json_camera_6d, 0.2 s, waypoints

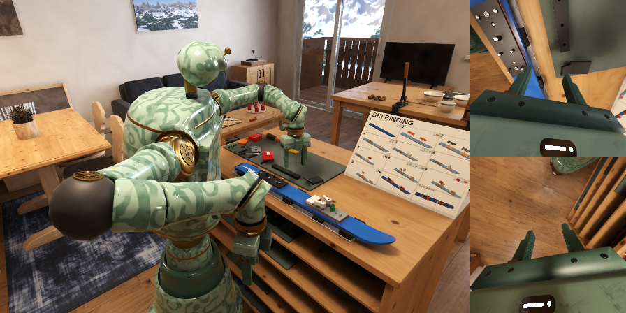R 37 259 660, 4 90 44, 29 -44 85, 54. L 246 28 1166, 5 93 35, 98 -12 17, 62. Base. Camera 653, -4 -90 -44
{"right": {"position": [0.037, 0.259, 0.660], "rotation": [-0.958, -0.093, 0.272, 0.285, -0.435, 0.854], "gripper": 0.054}, "left": {"position": [0.246, 0.028, 1.166], "rotation": [-0.197, -0.337, 0.921, 0.979, -0.119, 0.166], "gripper": 0.062}, "base": [0.000, 0.000, 0.000]}

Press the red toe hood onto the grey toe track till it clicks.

{"right": {"position": [0.037, 0.260, 0.659], "rotation": [-0.958, -0.093, 0.272, 0.285, -0.434, 0.855], "gripper": 0.054}, "left": {"position": [0.228, 0.008, 1.210], "rotation": [-0.150, -0.326, 0.934, 0.988, -0.090, 0.127], "gripper": 0.062}, "base": [0.000, 0.000, 0.000]}
